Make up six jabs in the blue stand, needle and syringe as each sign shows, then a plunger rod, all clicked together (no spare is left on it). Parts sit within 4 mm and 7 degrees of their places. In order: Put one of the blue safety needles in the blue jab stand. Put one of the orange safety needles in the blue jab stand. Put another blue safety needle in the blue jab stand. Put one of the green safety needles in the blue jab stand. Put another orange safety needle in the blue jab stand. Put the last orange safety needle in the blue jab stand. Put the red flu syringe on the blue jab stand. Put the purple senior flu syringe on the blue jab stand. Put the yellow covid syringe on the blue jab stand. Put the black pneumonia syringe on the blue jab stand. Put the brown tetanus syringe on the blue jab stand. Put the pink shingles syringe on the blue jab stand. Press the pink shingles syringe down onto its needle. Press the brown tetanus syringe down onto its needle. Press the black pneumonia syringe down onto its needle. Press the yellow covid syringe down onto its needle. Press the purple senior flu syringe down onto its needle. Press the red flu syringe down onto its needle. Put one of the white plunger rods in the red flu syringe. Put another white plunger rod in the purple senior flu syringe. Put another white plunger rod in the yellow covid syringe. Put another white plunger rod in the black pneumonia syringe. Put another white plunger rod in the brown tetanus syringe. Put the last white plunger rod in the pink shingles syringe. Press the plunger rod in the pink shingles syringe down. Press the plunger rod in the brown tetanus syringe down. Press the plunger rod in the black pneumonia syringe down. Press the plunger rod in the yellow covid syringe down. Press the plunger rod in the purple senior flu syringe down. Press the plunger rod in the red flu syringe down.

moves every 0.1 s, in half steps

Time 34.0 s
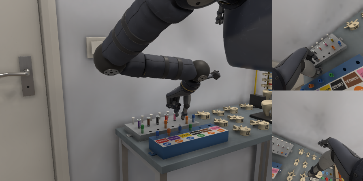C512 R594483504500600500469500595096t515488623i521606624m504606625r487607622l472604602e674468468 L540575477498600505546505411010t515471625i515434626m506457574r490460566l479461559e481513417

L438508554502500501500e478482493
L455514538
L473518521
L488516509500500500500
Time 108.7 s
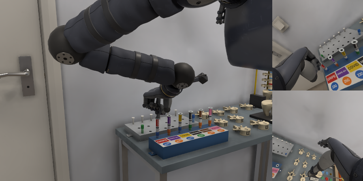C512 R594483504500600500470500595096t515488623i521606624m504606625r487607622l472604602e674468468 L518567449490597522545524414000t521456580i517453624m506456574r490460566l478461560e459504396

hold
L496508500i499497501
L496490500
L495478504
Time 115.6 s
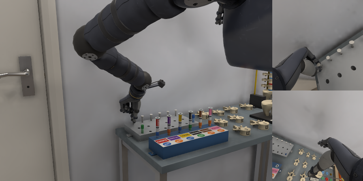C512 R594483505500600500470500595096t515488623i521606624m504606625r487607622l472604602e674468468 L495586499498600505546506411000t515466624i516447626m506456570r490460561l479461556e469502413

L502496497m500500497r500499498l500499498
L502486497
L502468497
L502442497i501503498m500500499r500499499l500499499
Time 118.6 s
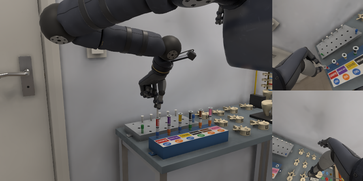C512 R594483504500600500469500595096t515488623i521606624m504606625r487607622l472604602e674468468 L516558451503600496546495411000t516467624i517448626m506456567r490459559l478459554e454491398

L500512500t502492498i500501499
hold
hold
hold
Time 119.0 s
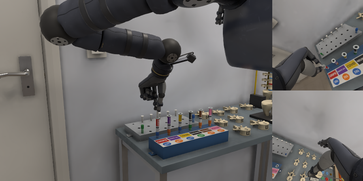C512 R594483505500600500469500595096t515488623i521606624m504606625r487607622l472604602e674468468 L516559451503600496546495411000t516467624i517448626m506456567r490459559l478459554e455492397

L501510498
L501522498t501494498
L500528500t500498500i500501500
L500526500t500501500i500499500
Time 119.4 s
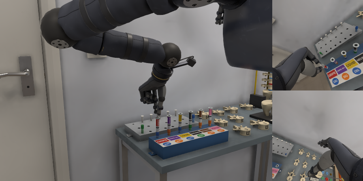C512 R594483504500600500469500595096t515488623i521606624m504606625r487607622l472604602e674468468 L517562451503600496546495411000t516467624i517448626m506456567r490459559l478459554e455494397

L500516500t500502500i499497501
L500506500t500503500i499496501
Lt500504500i499494501
Lt500507500i499486500m500500503r500500502l500500502
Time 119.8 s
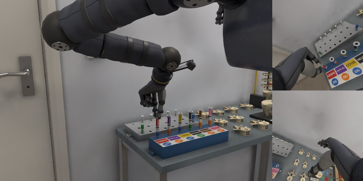C512 R594483504500600500469500595096t515488623i521606624m504606625r487607622l472604602e674468468 L516565451503600496546495411005t516471625i516445626m506456567r490459559l478459554e455495397

Lt500504500i499487500m500500505r500502503
Lt499499500i499491499m500500506r500502504l501502503
Lm500500502l501502503
Li500500499m500500502r500500502
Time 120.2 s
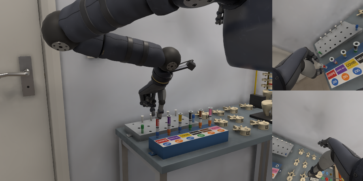C512 R594483504500600500469500595096t515488623i521606624m504606625r487607622l472604602e674468468 L516565451503600496546495411013t515473625i515434626m506456572r490461563l479461557e455495397

L501494498m500500502r500500502l500500502
L502482497l500500502
L503468499e495480504
L499458509r500499501e496474507
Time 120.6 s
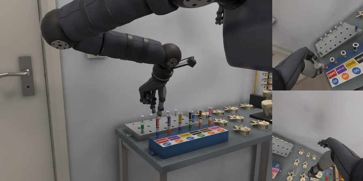C512 R594483505500600500469500595096t515488623i521606624m504606625r487607622l472604602e674468468 L517563451503600496546496411012t515472625i515435625m506456574r490461565l479461559e455493397

L495462527e498476511
L487476558e504480519
L481492583502500501500e513486529
L480506596505500503500
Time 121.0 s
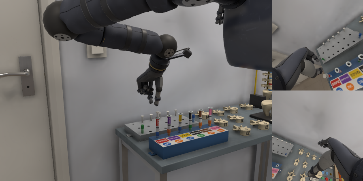C512 R594483504500600500470500595096t515488623i521606624m504606625r487607622l472604602e674468468 L514556463503600497546496411012t515472625i515435625m506456574r490460566l479461559e456489402

L479516598507500504500
L480524596508500505500
L480534593508500505500e531514538
L481542592507500504500e536516541
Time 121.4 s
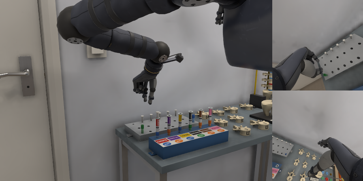C512 R594483504500600500470500595096t515488623i521606624m504606625r487607622l472604602e674468468 L510560481500600501546501411012t515472625i515434625m506456574r490460566l479461559e462491410

L481548587507500504500e538522538
L483556581e542528535
L485556569e542530531
L490554546e534528521
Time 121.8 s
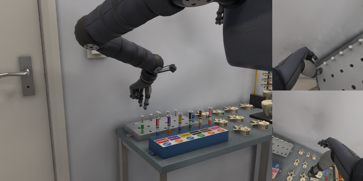C512 R594483505500600500470500595096t515488623i521606624m504606625r487607622l472604602e674468468 L506572501498600504546504411012t515472625i515434625m506456574r490460566l479461559e471496418

L495544523e523524512
L497530508e512516503
L499516502e506510501
L498508499502500501500e501504498
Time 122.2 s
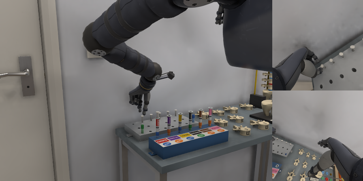C512 R594483504500600500469500595096t515488623i521606624m504606625r487607622l472604602e674468468 L505579505497600504546505411012t515472625i515434625m506456574r490460566l479461559e474500420

hold
hold
hold
hold
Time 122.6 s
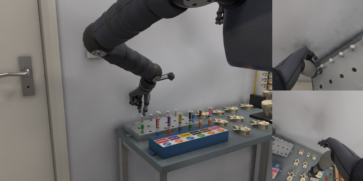C512 R594483504500600500469500595096t515488623i521606624m504606625r487607622l472604602e674468468 L505579505497600505546506411012t515472625i515434625m506456574r490460566l479461559e474500419

L501512498
L502524497
L502528497
L500526500t500495500i500504500
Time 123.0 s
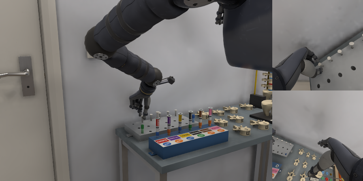C512 R594483505500600500469500595096t515488623i521606624m504606625r487607622l472604602e674468468 L505584504497600505546506411012t515472625i515435625m506456574r490460566l479461559e476503419

L501518498t500494500
L500508500t500494500i500505500
Lt500494499i500505500
Lt500494499i500505500
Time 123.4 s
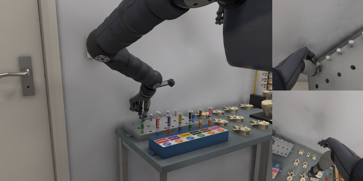C512 R594483504500600500470500595096t515488623i521606624m504606625r487607622l472604602e674468468 L505586504497600505546506411001t515465624i516440626m506456574r490460566l479461559e477504419

Lt500495500i501505500
Li501505500
Lt500500499i500503499
Lt501495498i501506498m500500498r500500498l500500498
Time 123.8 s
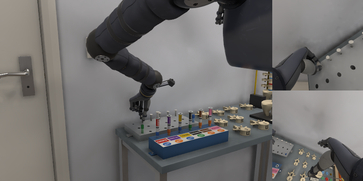C512 R594483504500600500470500595096t515488623i521606624m504606625r487607622l472604602e674468468 L505586504497600505546506411000t515463625i516443626m506456574r490460566l479461559e477504419

Lm500500497r500500497
Lt501493498i501505498m500500497l501500497
Lm500500497r500500497
Lm500500497r500500497l501499498
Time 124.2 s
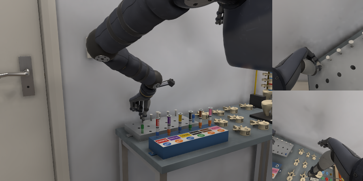C512 R594483504500600500470500595096t515488623i521606624m504606625r487607622l472604602e674468468 L505586504497600505546506411000t515462624i516444625m507456570r491460562l479461556e477504419

Lm500500497l500500498
hold
L500498500i501506499m500500497r499499498l500499498
L501486498
L501468498
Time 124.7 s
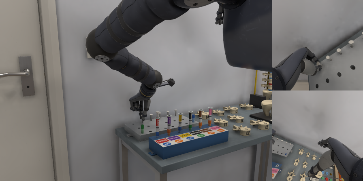C512 R594483505500600500469500595096t515488623i521606624m504606625r487607622l472604602e674468468 L505585504497600505546506411000t515462624i516444626m507456567r490459559l479460554e476504419

L500442500e481466500
L502422497e475454499
L505408489e469452493
L511404479e470454491
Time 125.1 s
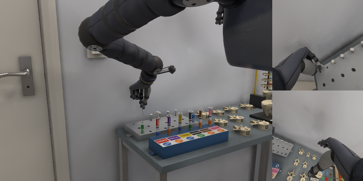C512 R594483505500600500469500595096t515488623i521606624m504606625r487607622l472604602e674468468 L506570503497600505546506411000t515462624i516444626m507456566r490459559l479459554e471495418

L520412461e471458486
L527426441e471466479
L535450425e474480477
L542472413e479494477
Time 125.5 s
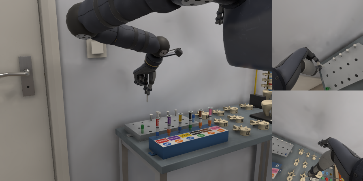C512 R594483505500600500469500595096t515488623i521606624m504606625r487607622l472604602e674468468 L512554491497600505546506411000t515462624i516444626m507456566r490459559l479459554e465488414

L545490408e486500484
L544500407
L544504410
L542506413
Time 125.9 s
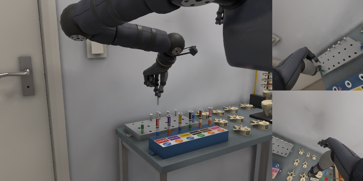C512 R594483505500600500469500595096t515488623i521606624m504606625r487607622l472604602e674468468 L521552472497600505546506411000t515462624i516444626m507456566r490459559l479459554e462490411

L536506428e504514500
L527506446
L516506467
L509504482
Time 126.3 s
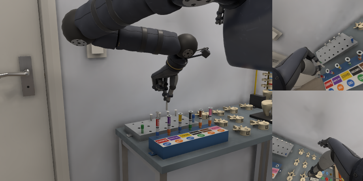C512 R594483504500600500469500595096t515488623i521606624m504606625r487607622l472604602e674468468 L527553459497600505546506411000t515462624i516444626m507456566r490459559l479459554e463493411

L504502493
hold
hold
hold
hold
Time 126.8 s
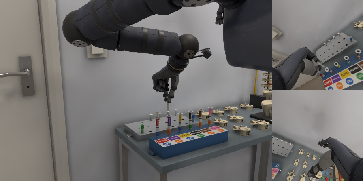C512 R594483504500600500469500595096t515488623i521606624m504606625r487607622l472604602e674468468 L527554458497600505546506411000t515462624i516444626m507456566r490459559l479459554e464493411

L504510490501500498500
L505520484502500497500
L504526486
L501524494
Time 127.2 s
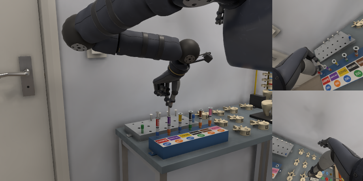C512 R594483504500600500469500595096t515488623i521606624m504606625r487607622l472604602e674468468 L528557456498600506546506411000t515462624i516444626m507456566r490459559l479459554e464496410

hold
L500504500
hold
L500500500
L500502500
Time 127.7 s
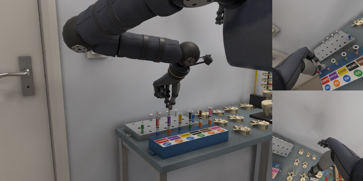C512 R594483504500600500470500595096t515488623i521606624m504606625r487607622l472604602e674468468 L528559456498600506546506411000t515462624i516444626m507456566r490459559l479459554e464497410

L500512500t502495499r500499500
L500522500t501496499i500504498e503504502
L500526500t500498500i500501500r500499500
L500526500t499500500i500499500r500501500
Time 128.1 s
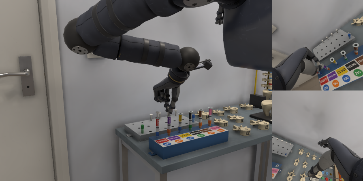C512 R594483505500600500470500595096t515488623i521606624m504606625r487607622l472604602e674468468 L528564456498600506546506411000t515463625i516443626m507456566r490458559l479459554e464498410

L501518498t499502499i500498500r500501500
Lt500503500i500497500
Lt500505500i499495500
Lt500507500i499492500m500501503r500500502l500501502
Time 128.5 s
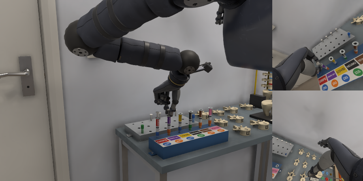C512 R594483504500600500469500595096t515488623i521606624m504606625r487607622l472604602e674468468 L528565456498600506546506411004t515467624i516440626m507456566r490459559l479459553e465500409

Lt500506500m500501505l500501504
Lm500500505
Lm500500505r500500502l500501504
Lm500500502r500500502
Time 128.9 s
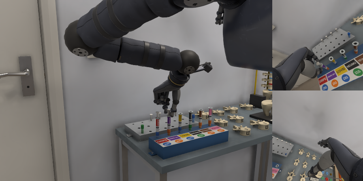C512 R594483504500600500469500595096t515488623i521606624m504606625r487607622l472604602e674468468 L528565456498600506546506411011t515471624i515434626m507457572r490459562l478461558e465499409

Lm500500502r500500502
L499494502r500500502l501500501
L498482503m499500501r500500502
L496468507r500500502
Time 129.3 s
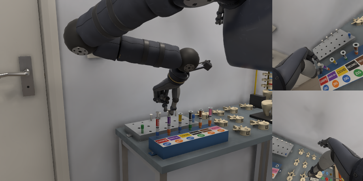C512 R594483505500600500469500595096t515488623i521606624m504606625r487607622l472604602e674468468 L528563457498600506546506411011t515472624i515434626m506457573r490459565l479461560e464499409

L496460514r500500502
L494462529
L487476558e502474515
L481494583e508476521
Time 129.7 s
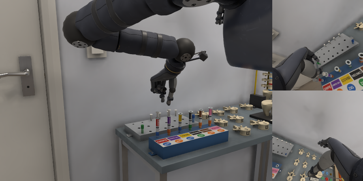C512 R594483504500600500470500595096t515488623i521606624m504606625r487607622l472604602e674468468 L526556466498600506546506411011t515472624i515434626m506457574r490460566l479461560e464494411

L479506595e514486523
L476516598e518496523
L477524597500500500500e526506526
L478534592e531510529
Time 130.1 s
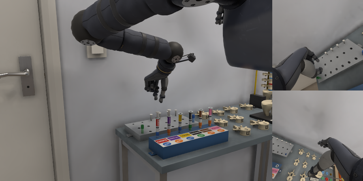C512 R594483505500600500469500595096t515488623i521606624m504606625r487607622l472604602e674468468 L522560484498600505546505411011t515472624i515434626m506457574r490460566l479461560e468492417

L479542591502500501500e536516529
L479548586e540520530
L481554580502500501500e545524530
L484556568
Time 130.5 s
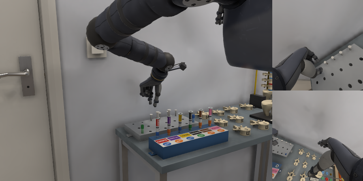C512 R594483505500600500470500595096t515488623i521606624m504606625r487607622l472604602e674468468 L517571505498600505546505411011t515472624i515434626m506457574r490460566l479461560e476496423

L490554543
L493544522
L499530506
L500516500
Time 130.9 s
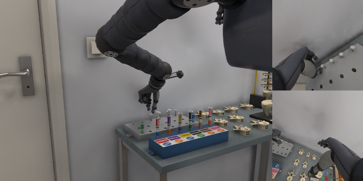C512 R594483505500600500470500595096t515488623i521606624m504606625r487607622l472604602e674468468 L516579510498600505546506411011t515472624i515434626m506457574r490460566l479461560e482501425

hold
L500502500
hold
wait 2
L501512498
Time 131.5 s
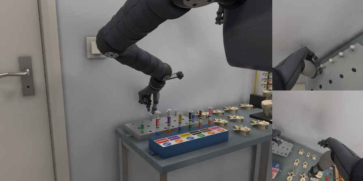C512 R594483504500600500469500595096t515488623i521606624m504606625r487607622l472604602e674468468 L515579510498600506546506411011t515472624i515434626m506457574r490460566l479461560e482502425

L501524498
L501530498
L500526500t500496500i500505500
L501518498i500506500
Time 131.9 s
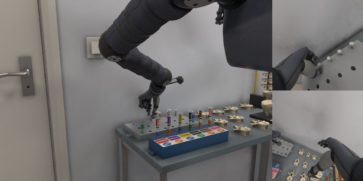C512 R594483505500600500469500595096t515488623i521606624m504606625r487607622l472604602e674468468 L516585510498600505546506411010t515471624i515435626m506457574r490460566l479461560e484505425

Lt500496500i500506500
Lt500496500i501507500
L500500500t500496500i501506500
Lt500496500i501507499
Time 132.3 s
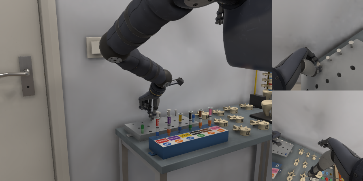C512 R594483504500600500469500595096t515488623i521606624m504606625r487607622l472604602e674468468 L516586510498600506546506411001t515466624i516443626m506457574r490460566l479461560e485505425

Lt500496500i501506499
Lt500499499i500503499
Lt501494498i501507498m501500499r500500498l500500498
Lm501500497r500500497l500500497
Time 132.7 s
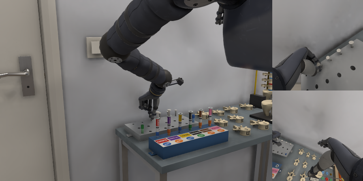C512 R594483505500600500469500595096t515488623i521606624m504606625r487607622l472604602e674468468 L516586510498600506546506411000t515465624i516445626m506457574r490460566l479461559e485506425

hold
Lm500500497r500500497l501500497
Lm500500497r500500497
Lm500500497
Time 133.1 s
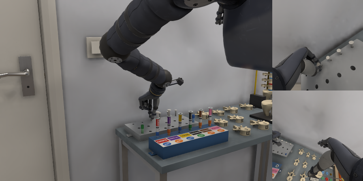C512 R594483505500600500469500595096t515488623i521606624m504606625r487607622l472604602e674468468 L516586510498600506546506411000t515465624i516446626m507457569r490460561l479461555e485506425

Lm500500497r500499498l500499499
L500498500
L500486500e497486505
L501468498m500499499r499499499l500499499
L501442498
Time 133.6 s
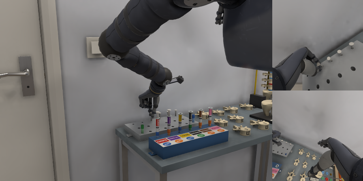C512 R594483505500600500469500595096t515488623i521606624m504606625r487607622l472604602e674468468 L516583510497600506546506411000t515465624i517446626m507457567r490459560l479460554e484503425

L502422497
L505406489e469450500
L510404476e467448496
L518412459e469456493
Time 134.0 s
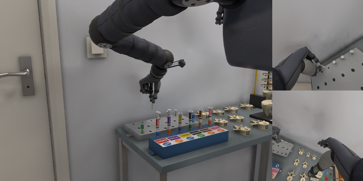C512 R594483505500600500469500595096t515488623i521606624m504606625r487607622l472604602e674468468 L517567508497600506546506411000t515465624i517446626m507456566r490458559l478459554e477494425

L529428443e471468486
L538452427e478482486
L544472414e484492488
L545490408e490504489
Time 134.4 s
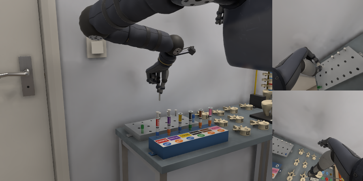C512 R594483504500600500469500595096t515488623i521606624m504606625r487607622l472604602e674468468 L525553492498600506546506411000t515465624i517446626m507456566r490458559l478459554e472489422

L545500408e497510493
L544504410497500501500e506516499
L544506414e508518503
L537506429e510518504
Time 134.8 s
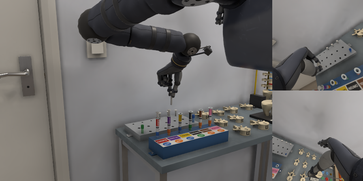C512 R594483504500600500469500595096t515488623i521606624m504606625r487607622l472604602e674468468 L533552475497600506546506411000t515465624i517446626m507456566r490458559l478459554e472492421

L528506447e510514504
L517504466
L510504480
hold
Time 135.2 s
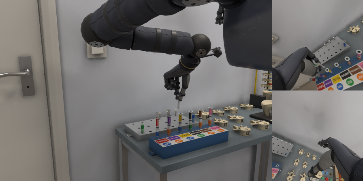C512 R594483504500600500469500595096t515488623i521606624m504606625r487607622l472604602e674468468 L538554464497600505546506411000t515465624i517446626m507456566r490458559l478459554e473494421

hold
hold
hold
hold
L501510494498500496500
